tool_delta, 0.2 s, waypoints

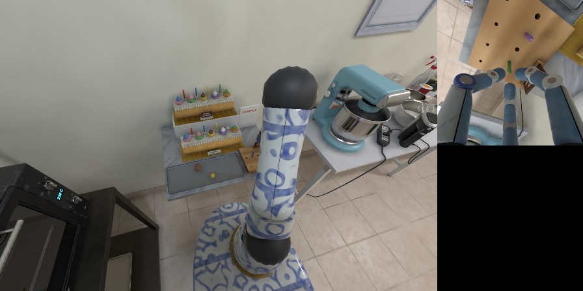R 233 631 507, 0 100 -1, -25 1 97, 18, tips 0 -17 147, 14 8 147, -15 8 146. Base. Head -14 51. Camera 723, 0 78 63, 100 0 0

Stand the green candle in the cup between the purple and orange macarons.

R498498500500500500501t500500500i500500500m500501500 B500500500 E501500
